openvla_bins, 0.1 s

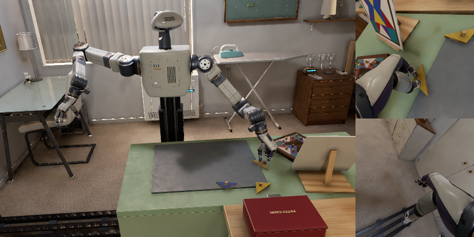R -589 19 1609, 4 91 42, -67 33 -66, 96, tips 15 -12 123, 21 106 124, 4 106 125, -13 107 122, -28 104 102. L 418 205 1440, -19 89 41, -83 -37 41, 1, tips 15 -35 124, 16 -59 125, 7 -44 72, -10 -40 64, -21 -39 58. Base. Camera 1684, -4 -91 -42

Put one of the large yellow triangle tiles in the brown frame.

128 128 128 128 128 128 255 128 128 128 128 128 128 128 128 128 128 128 128 128 128 128 129 121 125 128 131 129 1 128 128 128 128 128 128 128 128 128 128 128 128 128 128 128 128 128 128
